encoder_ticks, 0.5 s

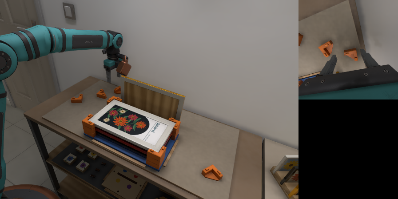R joints 7 15 87 0 77 91, 806 -85 100, 0 0 -100, 99 -13 0, 74. Camera -10 -648 645, 76 31 -57, 42 -90 8
2122,2222,3039,2049,2928,3083,74

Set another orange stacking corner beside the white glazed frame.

2141,2232,3065,2049,2892,3064,74
